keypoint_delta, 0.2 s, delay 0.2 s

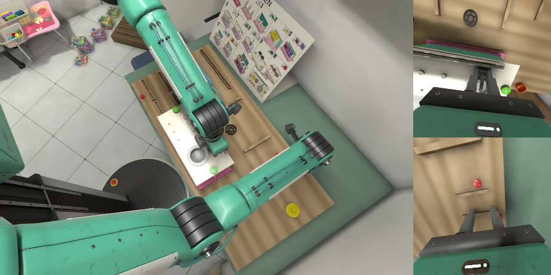R 250 766 175, 0 100 0, 86 0 52, 35. L -19 669 223, 0 100 0, 51 1 -86, 19. Base. Camera 1620, -5 93 35, 100 6 0

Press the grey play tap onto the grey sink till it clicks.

R500500500500501500500501500 L499516501491500515510501483 B500500500
